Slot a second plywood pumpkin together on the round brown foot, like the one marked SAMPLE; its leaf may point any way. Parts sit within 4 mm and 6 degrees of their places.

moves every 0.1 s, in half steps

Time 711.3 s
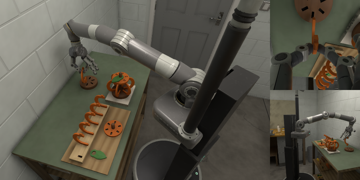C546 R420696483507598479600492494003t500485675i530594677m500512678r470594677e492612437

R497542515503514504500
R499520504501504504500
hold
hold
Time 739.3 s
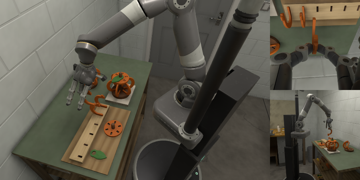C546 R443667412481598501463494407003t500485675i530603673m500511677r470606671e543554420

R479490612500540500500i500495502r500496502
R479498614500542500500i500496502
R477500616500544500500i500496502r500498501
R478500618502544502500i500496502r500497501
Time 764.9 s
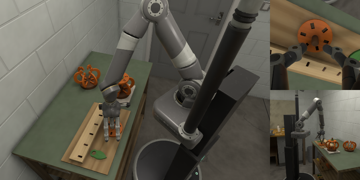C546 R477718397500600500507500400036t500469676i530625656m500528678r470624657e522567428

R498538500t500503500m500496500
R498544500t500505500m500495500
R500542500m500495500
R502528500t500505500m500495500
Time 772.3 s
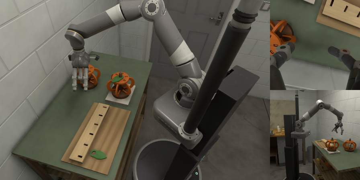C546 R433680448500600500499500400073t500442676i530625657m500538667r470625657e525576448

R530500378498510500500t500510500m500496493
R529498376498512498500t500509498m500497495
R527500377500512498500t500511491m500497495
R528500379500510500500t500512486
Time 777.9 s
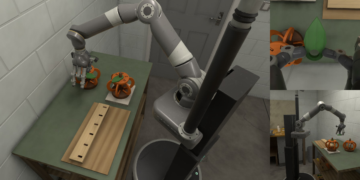C546 R430686465500600500470500405033t500469658i530603674m500526660r470595676e522580451

R474500621
R474502617
R474502611
R480506589
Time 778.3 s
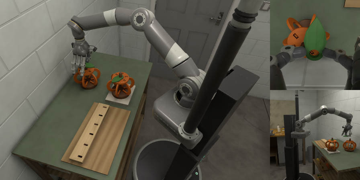C546 R425687491500600499470500405033t500469658i530603674m500526660r470595676e516593458

R486512566
R493516536
R496518513
R498512502
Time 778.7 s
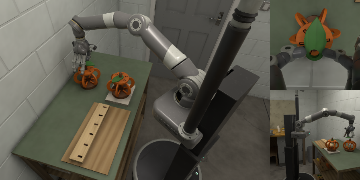C546 R423690498500600500470500405033t500469658i530603674m500526660r470595676e512601460

hold
hold
hold
R500504500502500500500
R500508500
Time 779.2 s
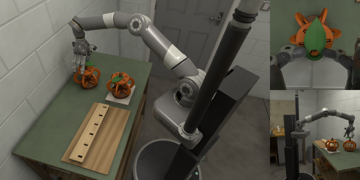C546 R423691498500600501469501405033t500469658i530603674m500526660r470595676e512601460

R500512498502500500500
R500512500504500499500
R500516500
R500522498
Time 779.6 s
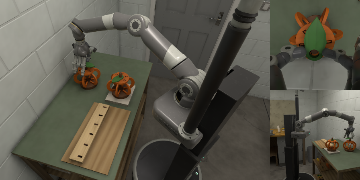C546 R423694498501600503470503405033t500469658i530603674m500526660r470595676e512602460

R502528500
R502530502
R500530502
R500528500
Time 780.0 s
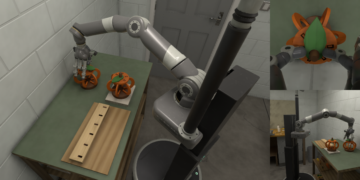C546 R423701498501600503469503405033t500469658i530603674m500526660r470595676e511604461

R500520500
R502512500t500507496i500504498m500490496
Rt500503499i500501499m500497499
R500500500t500499500i500499500m500501500
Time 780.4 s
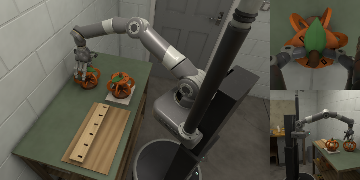C546 R423704498501600503469503405033t500469658i530604673m500526660r470595676e511606461

Rt500497500i500499501m500502500
Rt500496500i500496502m500504500
Rt500495500m500505500
Rt500495500i500511493m500506500r500514493
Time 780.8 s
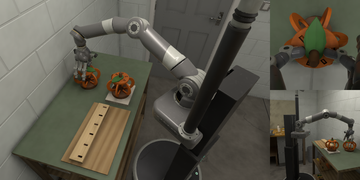C546 R423704498501600503470503405040t500466658i530600675m500530660r470595676e510606461

Rt500497500i500516490r500520489
Ri500518487r500522486
Ri500512491r500515489
Ri500509492r500510492
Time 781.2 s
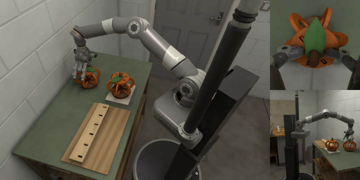C546 R423704498501600503470503405047t500463658i530616665m500534660r470618663e510606461

Ri500509492r500506495
Ri500508493r500504497
R500498500i500503497
R500492500i500505496r500501499
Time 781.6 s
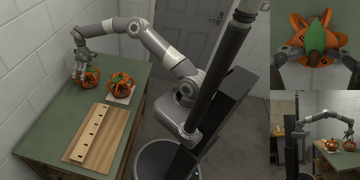C546 R423704498501600503470503405047t500463658i530623659m500534660r470625657e511606461

R500480500i500502498
R502454500
R504430499t500498503m500505506r500503497e511474496
R511412494t500494511m500509515
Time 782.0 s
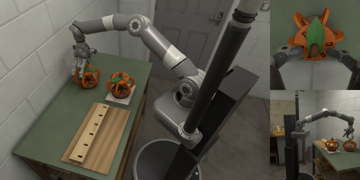C546 R423694498500600503470503405049t500463659i530624657m500535662r470621660e512601460

R522408486t500482517m500518516
R542416474t500482514m500513510
R558434462m500511504
R549460468t500495502
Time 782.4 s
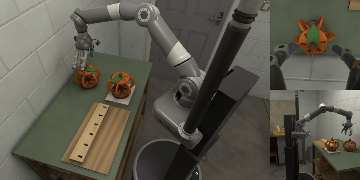C546 R432676492500600503470503405084t500445676i530624657m500552677r470622659e522585457

R529482482
R511498492
Rt500500499
R502500500t500499500
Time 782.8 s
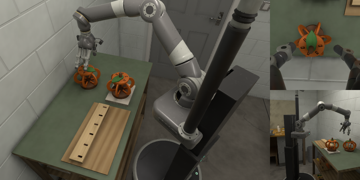C546 R436674490500600503470503405089t500443676i530624657m500555678r470622659e526581456

Rt500499500
hold
hold
hold
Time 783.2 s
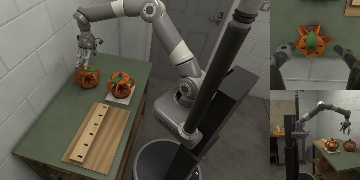C546 R436674490500600503469503405090t500442676i530624657m500555678r470622659e526581456

hold
hold
hold
hold
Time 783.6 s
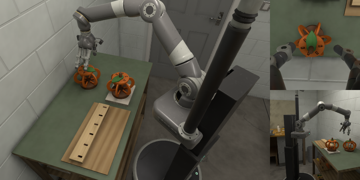C546 R436674490501600503470503405090t500442676i530624657m500555678r470622659e526581456

done
